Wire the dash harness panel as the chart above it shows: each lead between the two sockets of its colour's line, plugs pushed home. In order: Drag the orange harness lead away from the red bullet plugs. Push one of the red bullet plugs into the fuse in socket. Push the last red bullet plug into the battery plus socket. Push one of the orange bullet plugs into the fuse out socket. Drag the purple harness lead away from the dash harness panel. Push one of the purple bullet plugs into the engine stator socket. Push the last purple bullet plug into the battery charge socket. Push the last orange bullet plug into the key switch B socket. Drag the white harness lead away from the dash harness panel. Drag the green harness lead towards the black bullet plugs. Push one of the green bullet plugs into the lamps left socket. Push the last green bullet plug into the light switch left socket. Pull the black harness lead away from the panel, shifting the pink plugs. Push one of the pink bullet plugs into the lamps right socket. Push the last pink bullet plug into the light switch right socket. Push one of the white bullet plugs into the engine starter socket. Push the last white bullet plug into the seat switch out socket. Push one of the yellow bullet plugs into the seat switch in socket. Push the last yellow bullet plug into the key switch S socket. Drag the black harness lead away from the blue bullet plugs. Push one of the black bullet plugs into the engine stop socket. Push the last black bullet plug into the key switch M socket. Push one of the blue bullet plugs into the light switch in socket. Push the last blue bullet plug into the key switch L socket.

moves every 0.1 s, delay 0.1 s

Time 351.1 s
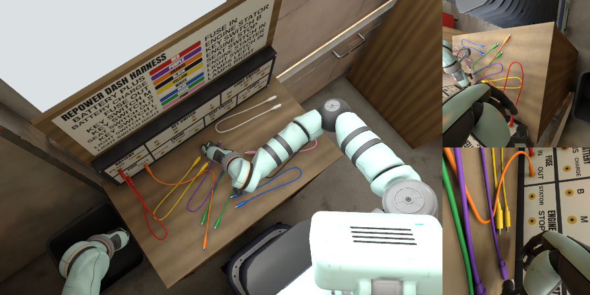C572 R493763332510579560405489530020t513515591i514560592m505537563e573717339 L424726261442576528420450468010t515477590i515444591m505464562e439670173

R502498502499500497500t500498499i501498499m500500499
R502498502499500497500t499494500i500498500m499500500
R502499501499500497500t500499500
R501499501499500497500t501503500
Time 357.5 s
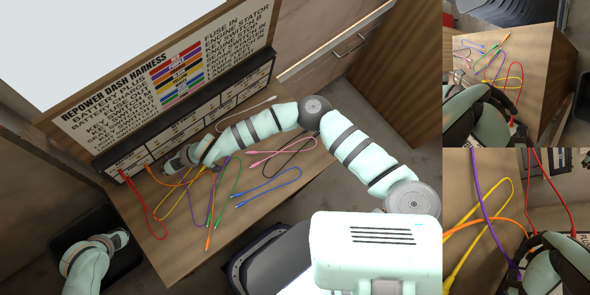C572 R456760319469584544419500441001t515529590i518547592m506538553e555701334 L424726262442576528419450468010t515477590i515444591m505464562e439670173

hold
hold
hold
hold
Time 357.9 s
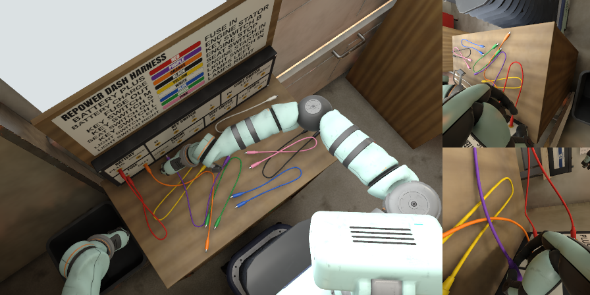C572 R456760319469584544419500441001t515528591i515547592m506538553e555701334 L424726262442576528419450468010t515477590i515444591m505464562e439670173

R500498501496499497500
R499497501492498494500
R498496501491498494500
R498496502492498494500
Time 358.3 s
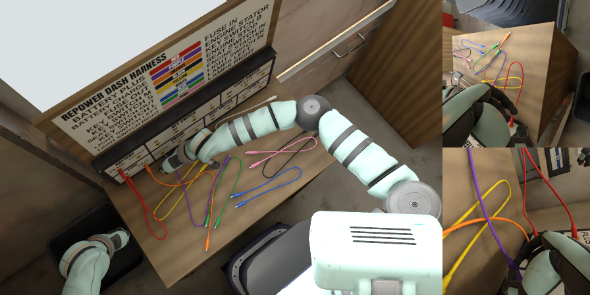C572 R455760319473589536420500440001t515528591i516547592m506538553e554699333 L424726262442576528420450468010t515477590i515444591m505464562e439670173

R499497502495498496500
R499498502498499499500
R500498502
R500498503
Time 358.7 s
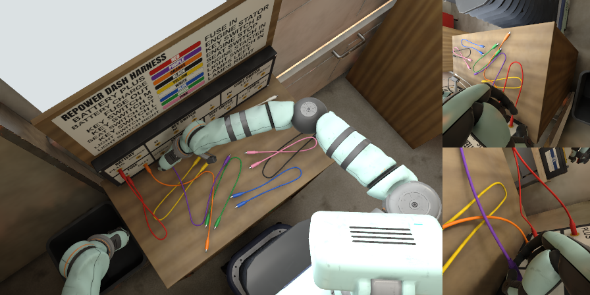C572 R454760320476592530422500438001t515528591i516547592m506538553e552700331 L424727262442576528419450468010t515477590i515444591m505464562e439670173

R500498503
R499498502
hold
Rt501510495i502491494
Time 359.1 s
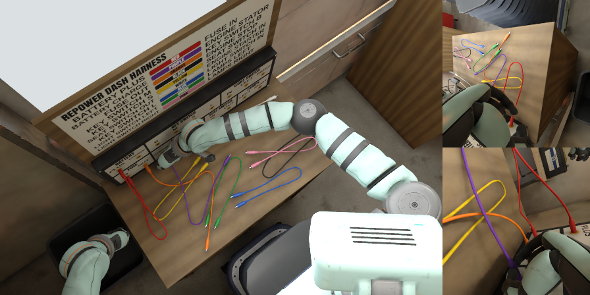C572 R453760321476592530422500438001t515528590i516547592m506538553e551700331 L424726261442576528420450468010t515477590i515444591m505464562e439670173

Rt501511494i502489493
Rt501513493i502488492
Rt502516492i503486490
R501498502t501517490i502485488
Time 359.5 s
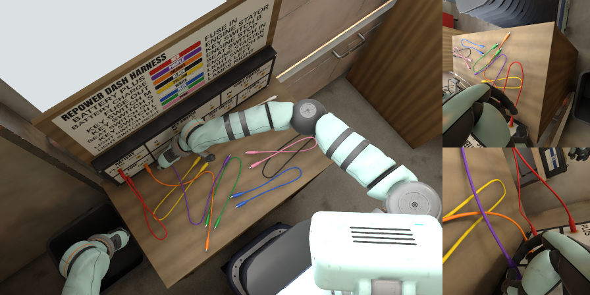C572 R453760321476592530422500438001t516528590i517546592m506538553e551700331 L424726262442576528420450468010t515477590i515444591m505464562e439670173

R501498503
R500498505
R500498506t501516491
R500498506
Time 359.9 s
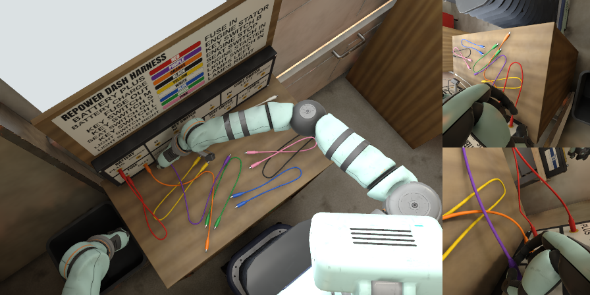C572 R453760322476592530422500438001t516529590i516547591m506538553e551701331 L424726261442576528420450468010t515477590i515444591m505464562e439670173

R499498507
R499498507
R499497508
R499498507
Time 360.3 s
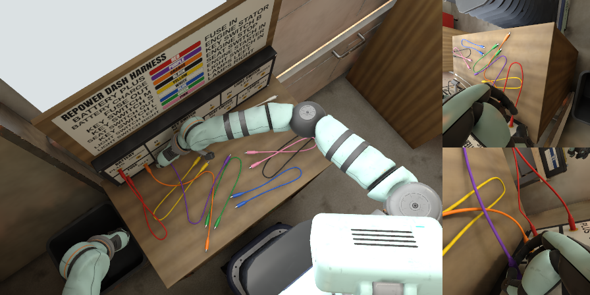C572 R452759322476592530422500438000t516529590i516547591m506538553e551701330 L424726261442576528420450468010t515477590i515444591m505464562e439670173

hold
hold
hold
R502497503t500512494i502487492
R503497501t500504498i501495497
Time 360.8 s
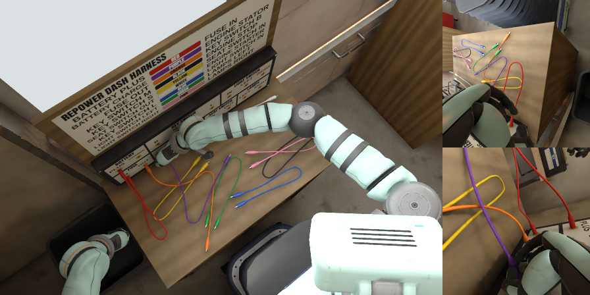C572 R452760323476592530422500438000t516530590i516547591m506538553e550702330 L424726261442576528420450468010t515477590i515444591m505464562e439670173

Rt500499500i500501500
R503497501t500498500
R504495499t500498500i500501500
R506490496t500497500i500501500
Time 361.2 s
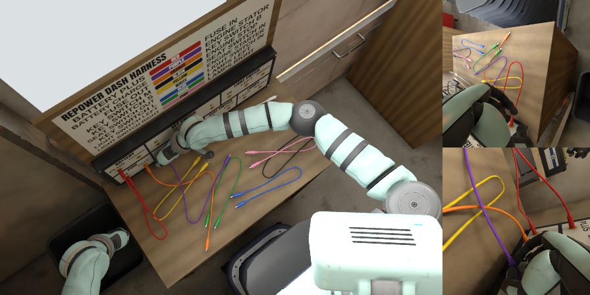C572 R452759323476592530422500438002t516529590i516549592m506538553e551701330 L424727262442576528419450468010t515477590i515444591m505464562e439670173

R510483492500501501500t499494500i499506499m500500502e505483507
R514479489501503501500t498490500i498512499m500499505e507476509
R516480490502506501500t497485501i497516499m500498506
R518485493503509501500t498485505i498517503m500499506
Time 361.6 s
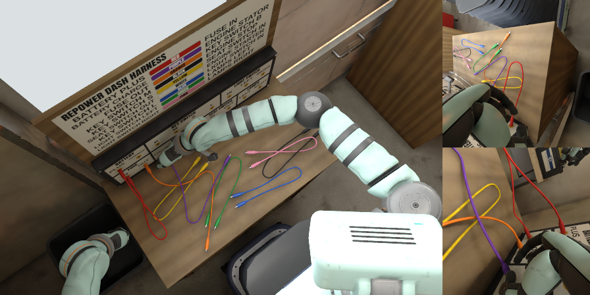C572 R456753320476592532420500440011t515523590i515555591m506537554e554694334 L424726262442576528419450468010t515477590i515444591m505464562e439670173

R519491498504512502500t498484510i498518510m500500505
R520496503504514503500t499484513i499516514
R522498506503516503500t502489510i500510510
R524498507503519503500t501495505
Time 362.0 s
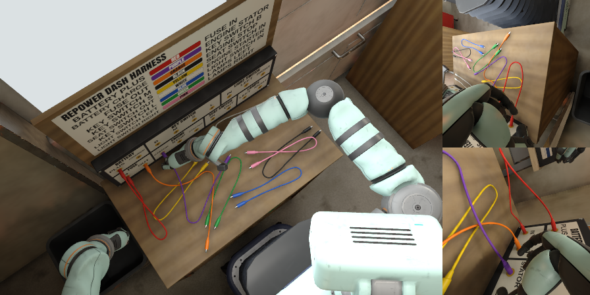C572 R462750319479589540412500452037t513506597i513575599m506536561e559687337 L424727261442576528419450468010t515477590i515444591m505464562e439670173

R527498508504522503500t500499501m499500501
R529498508504524503500t499499500
R530497509504525503500
R531498510504526503500t499499500
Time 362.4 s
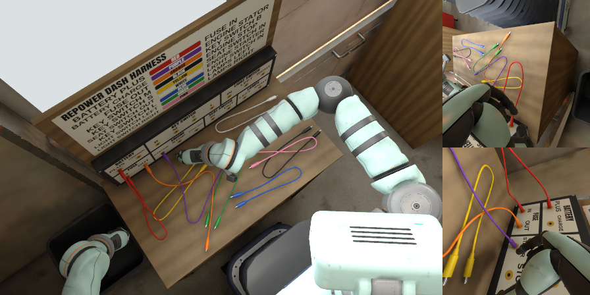C572 R475749324489586550401497485048t513498605i513582606m505536562e564690341 L424726262442576528419450468010t515477590i515444591m505464562e439670173

R531499510504526504500
R530499509505527504500e497503499
R528499508505526503500
R524501507505524502500
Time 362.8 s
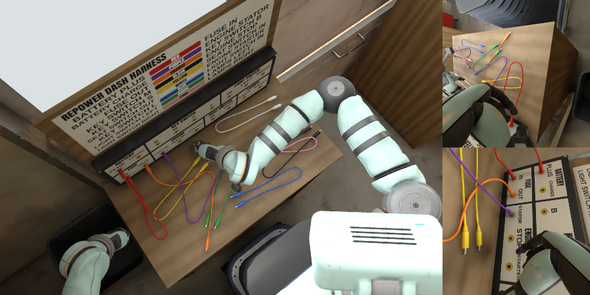C572 R488749328505582556403490523050t513497605i513582606m505536562e566692342 L424727262442576528419450468010t515477590i515444591m505464562e439670173

R518510505505519501500
R513517503504513500500
R507516501502507500500
R504513500
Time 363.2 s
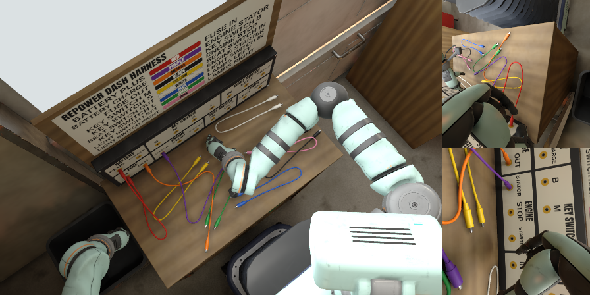C572 R497753331518579558414484548049t513497605i513582606m505536562e563696340 L424727262442576528419450468010t515477590i515444591m505464562e439670173

hold
R502501499
hold
hold
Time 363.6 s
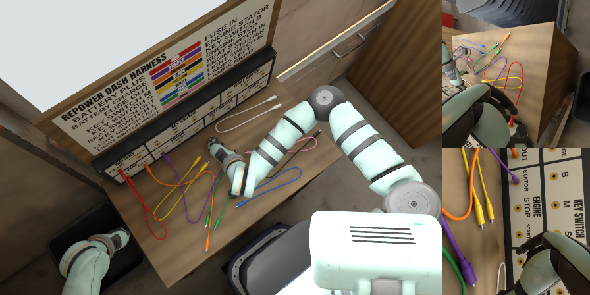C572 R497756331520579558415484550049t513497605i513582606m505536562e563699339 L424726262442576528419450468010t515477590i515444591m505464562e439670173

R500504499
R499509498500499500500
R499512499
R500513499500499500500
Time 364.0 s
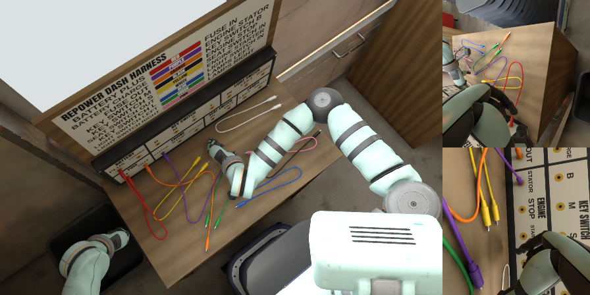C572 R497759331519579558414484549049t513497605i513582606m505536562e562701339 L424727262442576528420450468010t515477590i515444591m505464562e439670173

R502511499
R504507498
R507502494e499501499
R509500489e499501498
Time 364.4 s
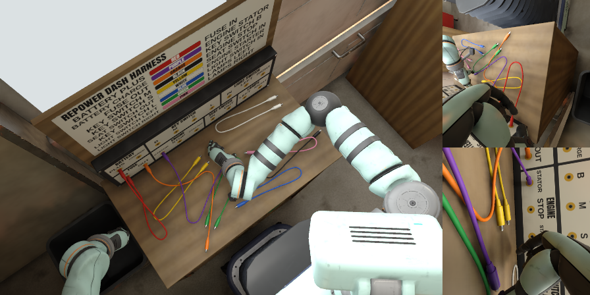C572 R497764330519579559414484549049t512497605i513582606m505536562e562704338 L424727262442576528419450468010t515477590i515444591m505464562e439670173

R509499483e496504496
R507499479t503498500
R503499481
R500499486t504498499
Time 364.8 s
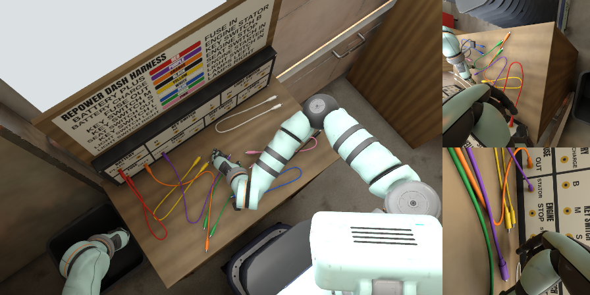C572 R500764323519579559414484549049t510497605i513582606m505536562e561705337 L424727262442576528420450468010t515477590i515444591m505464562e439670173

R500499492t504499499
R501499497t505499499
hold
hold
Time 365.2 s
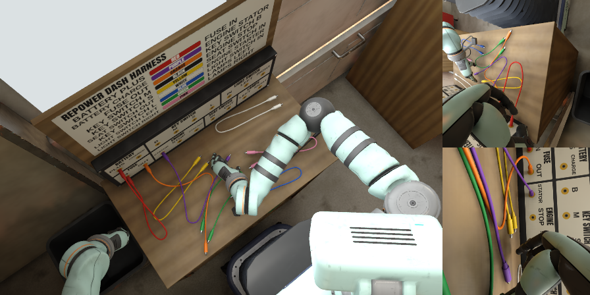C572 R499764320519579559414485549050t511497604i513582606m505536562e559707335 L424726262442576528420450468010t515477590i515444591m505464562e439670173

R501497500500500500500t503501500i500499499
R501495500t502506496i500493491
R501495501499501499500t500512488i500489486
R502497501498501498500t499512487i500490487
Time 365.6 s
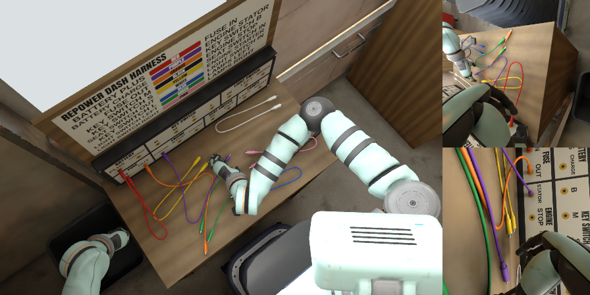C572 R499763320520579558414485549043t514500602i513575602m505536562e559706335 L424727262442576528419450468010t515477590i515444591m505464562e439670173

R502498502498500497500t499510491i500491493
R502498502499500497500t500509496i501490498
R502498501499500497500t501511499i501489500
R501499501498500498500t501506499i500499499
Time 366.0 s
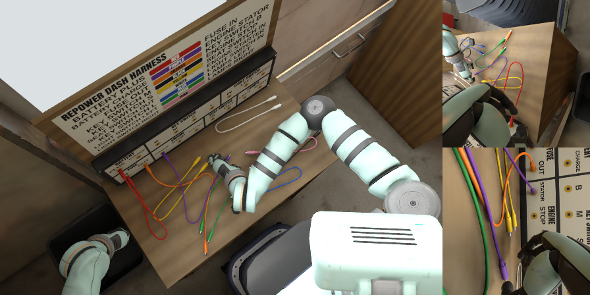C572 R500763321523579556414490550026t513512591i513565592m505536562e559705336 L424726262442576528420450468010t515477590i515444591m505464562e439670173

R501499501498500498500i500498499m501500499
R502498501498500497500t500499500i500496500m501500500
R502498501t500503500i500495500
R502498502499501498500i500496500
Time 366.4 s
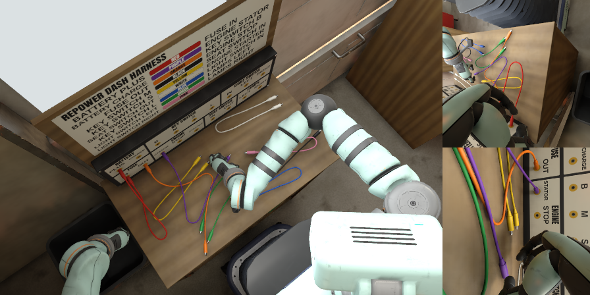C572 R500763321526580554413495550017t514518591i514559591m505536562e559704336 L424727262442576528419450468010t515477590i515444591m505464562e439670173

R502498502498501497500
R501499501498500497500t501500500
R501500501t500501499i500497499m500500499
R501502500t501500500i500500501m499500500
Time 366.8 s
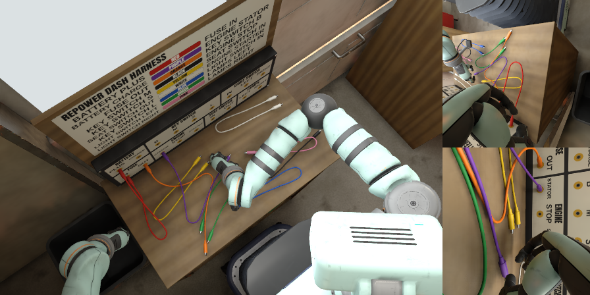C572 R500763322530580552414500550013t514521591i514556591m506536562e559704336 L424727262442576528420450468010t515477590i515444591m505464562e439670173

R502504499t500501500i500499500
R502506499t500501500i500501500
R501507500i500501500
R501507500t500501500
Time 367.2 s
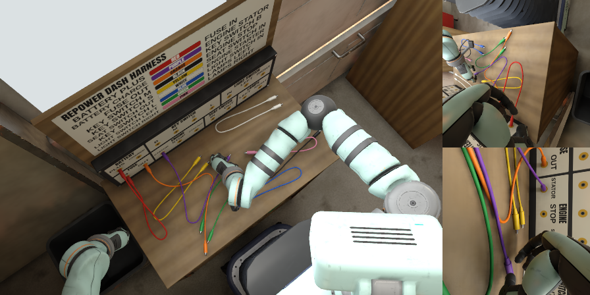C572 R500766322530580552414500550011t514522590i515555591m505536562e559705336 L424726262442576528419450468010t515477590i515444591m505464562e439670173

R502505500
R502503499
R501501499
hold
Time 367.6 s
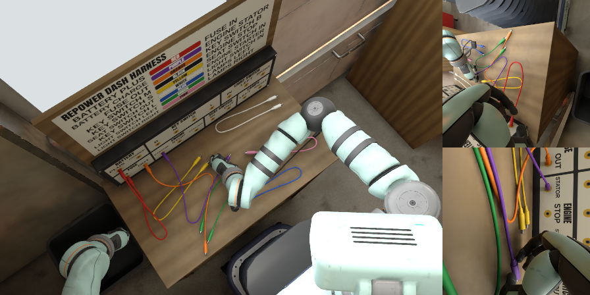C572 R500768322530580552414500550011t514523590i514556591m505536562e559707335 L424726262442576528420450468010t515477590i515444591m505464562e439670173

hold
Rt501502500i500498500
Rt501505500i501495500
hold
hold
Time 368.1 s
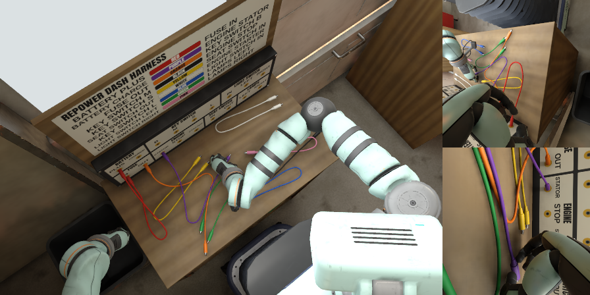C572 R500768322530580552414500550008t514525590i515554591m505536562e559707335 L424727262442576528419450468010t515477590i515444591m505464562e439670173

Ri500495500
hold
Rt500496501i500496501
Ri500496501
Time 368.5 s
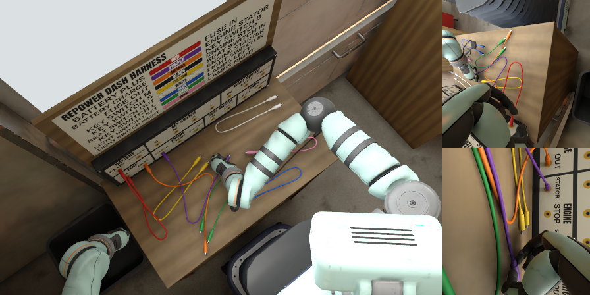C572 R500768322530580552414500550003t514528590i515551591m505536562e559707335 L424727262442576528420450468010t515477590i515444591m505464562e439670173

Ri500495500
Rt500498500
Ri501495500
Ri500495500
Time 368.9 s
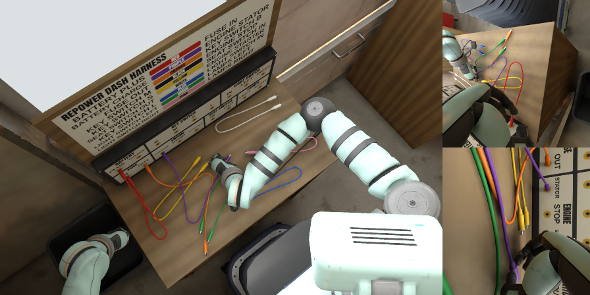C572 R500768322530580552414500550006t514524590i515548591m505536562e559707335 L424727262442576528419450468010t515477590i515444591m505464562e439670173

hold
Ri500495500
Rt500502499i500499499
Rt501505498i501496498m500500498
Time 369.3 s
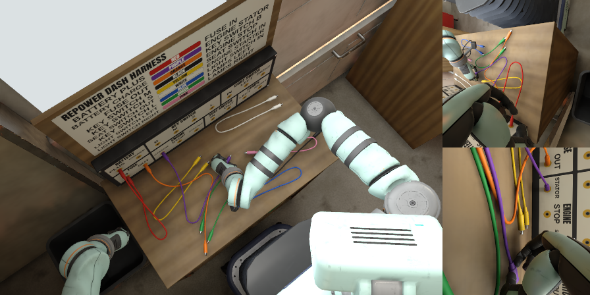C572 R500768322530580552414500550005t514524590i516545592m505536562e559707335 L424727262442576528419450468010t515477590i515444591m505464562e439670173

Rt501508497i501494496m501500497
Ri501494497
Rm500500497
Rm500500497
hold
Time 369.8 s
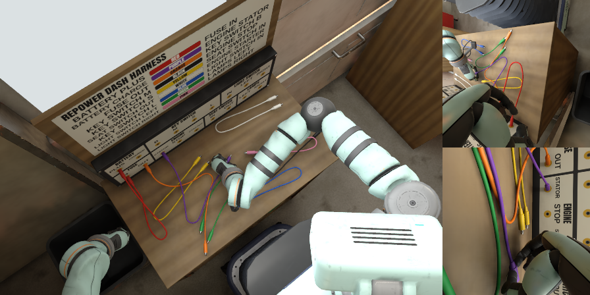C572 R500768322530580552414500550002t514526590i516546591m505536558e559707335 L424726262442576528420450468010t515477590i515444591m505464562e439670173

Rm500500497
hold
hold
Rm500501498
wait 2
R502496499t501510495i502489494
R502490499t502515492i503485490
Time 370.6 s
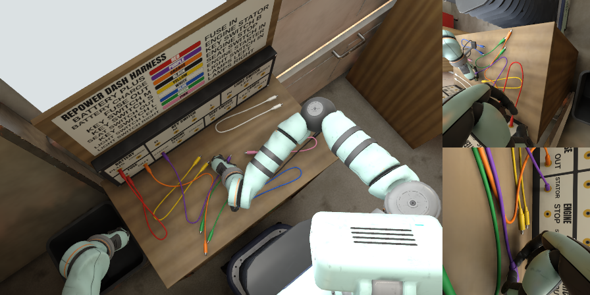C572 R500768322530580552414500550003t514526590i516546591m505537554e559707335 L424726262442576528420450468010t515477590i515444591m505464562e439670173

R499480499500499500500t502514493i503486491
R497472498500497500500t501511496i502489494m500501499
R489467494500491500500t501508497i501491496
R480467491499486500500
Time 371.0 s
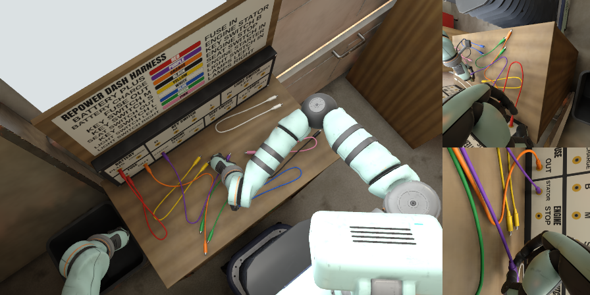C572 R499760321529580552412500548003t514526590i516545592m505538553e559702337 L424726262442576528419450468010t515477590i515444591m505464562e439670173

R474474489499482501500
R472484487499480501500t501509496i500491494e495492498
R471489487498479501500t501511495i500490493
R470491487498479501500t502513494i500489492
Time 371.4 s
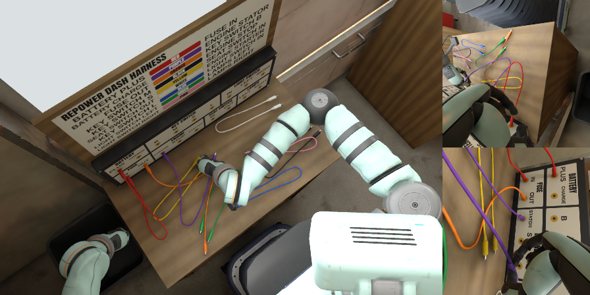C572 R489750318517581557404500528003t514526591i518544592m505538553e557697336 L424726262442576528420450468010t515477590i515444591m505464562e439670173

R470492487498478501500t503514492i501487490
R470492487498478501500t503516491i502485488
R471491487498479500500t503518490i503484487
R471491487498479500500
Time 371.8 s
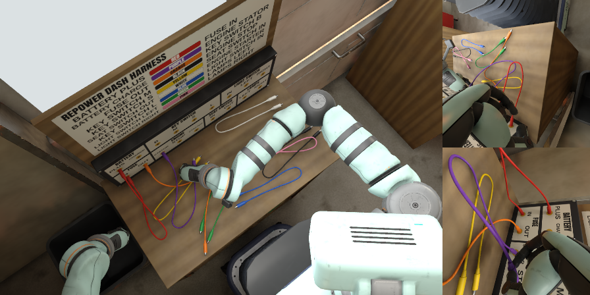C572 R475747312498582557400500496003t514526591i516545592m505538553e555696335 L424726262442576528420450468010t515477590i515444591m505464562e439670173

R472490488498479501500
R473489488498480501500
R474489489498481500500
R475490491498483500500
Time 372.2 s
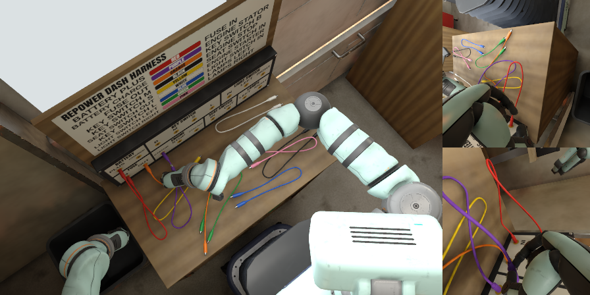C572 R461743306482584552406501466003t514526591i516544592m505538553e551693332 L424726262442576528420450468010t515477590i515444591m505464562e439670173

R476491497499486500500
R478493505499489500500
R482495511499493501500e492498492
R487497513
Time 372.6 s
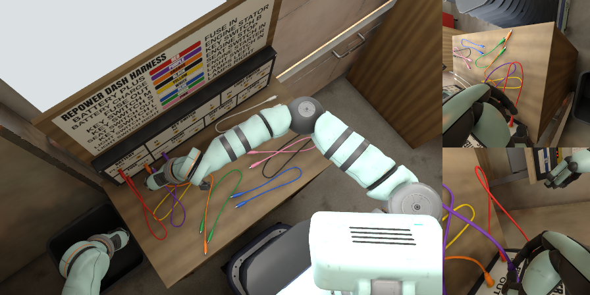C572 R448739304471585544418501443003t514526591i516545592m505538553e546691328 L424726262442576528420450468010t515477590i515444591m505464562e439670173

R492498512
R496499507500500500500
R499499503t503516491i503486489
Rt502512494i502489493
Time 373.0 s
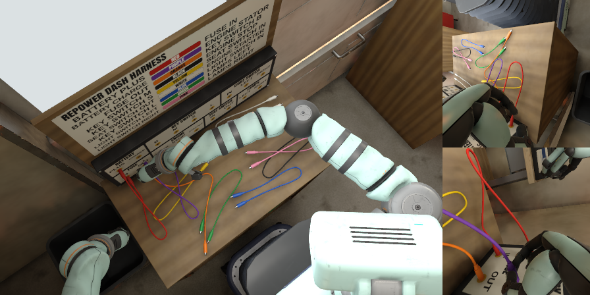C572 R443739309469585543419500441003t514526591i516545592m505538553e544691326 L424727262442576528420450468010t515477590i515444591m505464562e439670173

Rt502509496i502492495
hold
hold
hold
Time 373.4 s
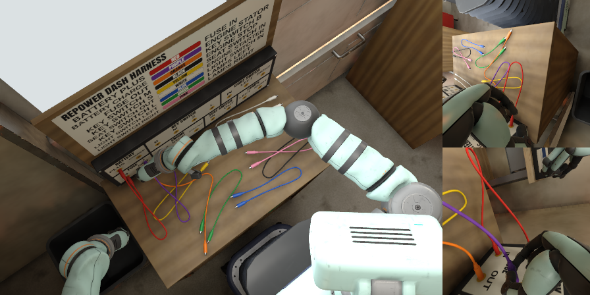C572 R443739309469585543419500441003t515526591i516544592m505538552e544691325 L424726262442576528420450468010t515477590i515444591m505464562e439670173

hold
hold
hold
hold
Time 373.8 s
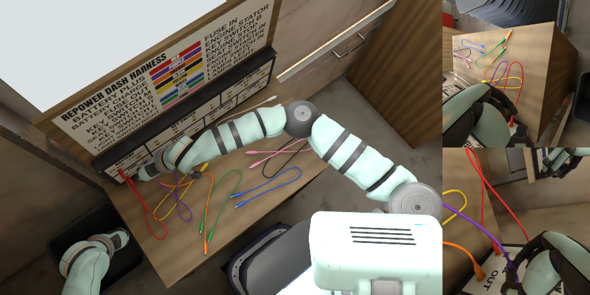C572 R443739309469585543419500441003t515526591i516544592m505538552e544691325 L424727262442576528419450468010t515477590i515444591m505464562e439670173

hold
hold
hold
R500496500500499500500
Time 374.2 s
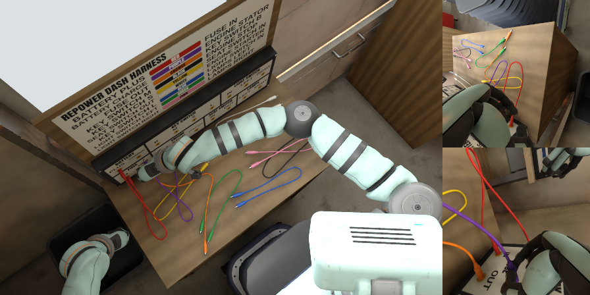C572 R443739309469585543419500441003t515526591i516544592m505538552e544691325 L424726262442576528419450468010t515477590i515444591m505464562e439670173

R498494500
R498494500
R498494500500499500500
R499495501
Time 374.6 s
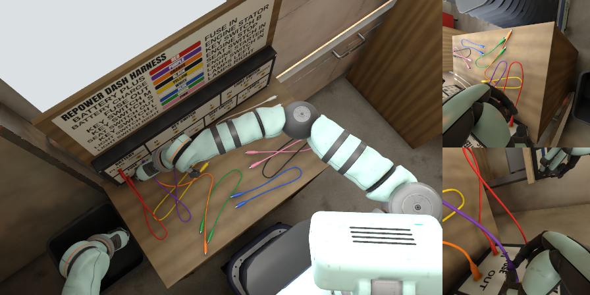C572 R442738309469585543420500440003t515526591i516544592m505538552e543691325 L424727262442576528420450468010t515477590i515444591m505464562e439670173

R500497502
R500498503
R499498503
R499499502
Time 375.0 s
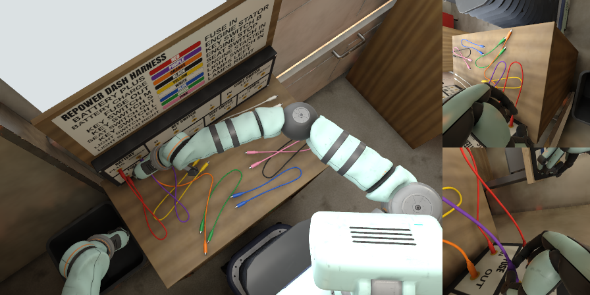C572 R441737310469585542420501440003t515526591i516544592m505538552e543691324 L424726262442576528420450468010t515477590i515444591m505464562e439670173

R500499502
R501498502
Rt500510495i502491494
Rt500512494i502490493
